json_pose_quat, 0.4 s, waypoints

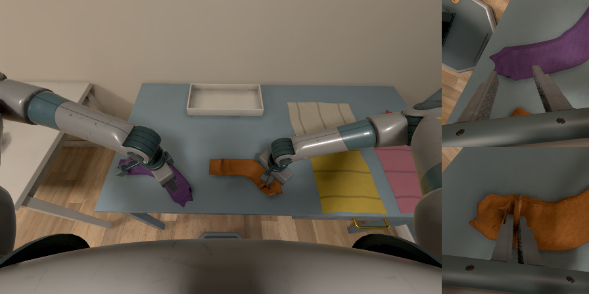R 410 -203 837, -1 -2 -100, 78 63 -2, 8. L 362 190 958, 0 -1 -100, 78 63 0, 60. Base. Head 0 58. Camera 124 0 1584, 53 0 -85, 0 -100 0
{"right": {"position": [0.410, -0.203, 0.837], "rotation": [0.001, -0.430, -0.903, 0.009], "gripper": 0.008}, "left": {"position": [0.362, 0.190, 0.958], "rotation": [0.003, 0.430, 0.903, -0.003], "gripper": 0.060}, "base": [0.000, 0.000, 0.000], "head": [0.000, 1.011]}

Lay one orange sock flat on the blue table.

{"right": {"position": [0.409, -0.204, 0.845], "rotation": [0.011, -0.429, -0.903, 0.028], "gripper": 0.009}, "left": {"position": [0.363, 0.191, 0.958]}, "head": [0.002, 1.011]}
